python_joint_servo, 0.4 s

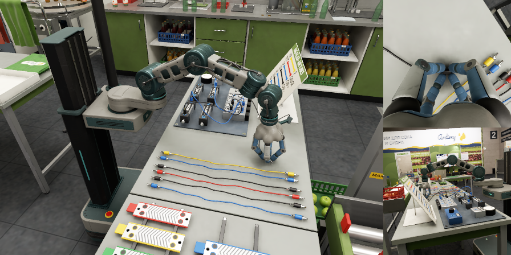R joints 7 13 53 60 1 59 78, 734 -214 869, 13 -6 -99, -17 -99 4, 17, tips 0 -19 157, 18 0 157, 0 17 157, -17 0 156. Torso joints 567. Base. Camera 572 -1043 1584, -14 80 -59, 99 17 -1
arm.servo_j([0.127, 0.225, 0.924, 1.053, 0.025, 1.024, 1.361])
arm.gripper.move(0.017)
arm.move_thumb(0.000, -0.019, 0.157)
arm.move_index(0.018, 0.000, 0.157)
arm.move_middle(0.000, 0.017, 0.157)
arm.move_ring(-0.017, 0.000, 0.156)
torso.move(0.567)
base.move(0.000, 0.000, 0.000)

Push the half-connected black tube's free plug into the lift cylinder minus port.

arm.servo_j([0.143, 0.216, 0.871, 1.161, 0.026, 0.972, 1.062])
arm.gripper.move(0.002)
arm.move_thumb(0.000, -0.014, 0.156)
arm.move_index(0.012, 0.000, 0.154)
arm.move_middle(0.000, 0.012, 0.154)
arm.move_ring(-0.013, 0.000, 0.154)
